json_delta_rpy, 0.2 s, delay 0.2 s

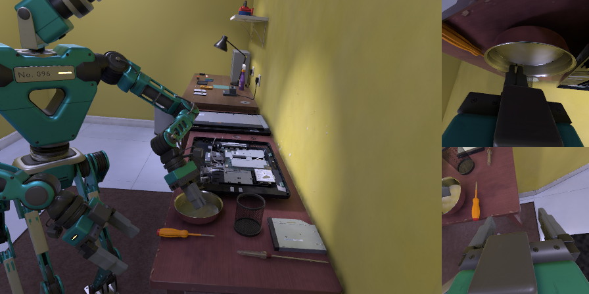R 581 -27 86, 48 57 -67, 72 -69 -6, 94. L 515 245 54, 65 16 -74, -25 97 0, 5. Camera 1057 -265 549, -63 68 -38, 71 70 8

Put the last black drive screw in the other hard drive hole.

{"left": {"position": {"x": 1.4, "y": 17.9, "z": 17.6}, "grip": 0.07}}
